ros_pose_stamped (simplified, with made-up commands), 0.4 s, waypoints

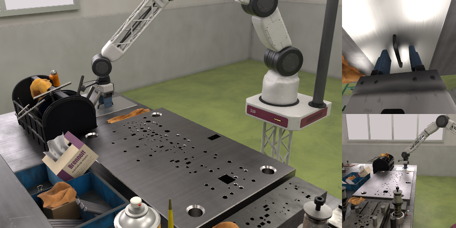R 871 -393 24, 0 0 -100, 0 -100 0, 45. Camera 1603 1054 632, -57 -72 -39, -78 62 -2
pose: {position: {x: 0.8706, y: -0.3934, z: 0.0237}, orientation: {x: 1.000, y: 0.001, z: -0.001, w: 0.001}}
gripper: {position: 0.0452}

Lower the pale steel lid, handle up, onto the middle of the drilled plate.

pose: {position: {x: 0.8705, y: -0.3934, z: 0.0244}, orientation: {x: 1.000, y: 0.004, z: -0.002, w: 0.000}}
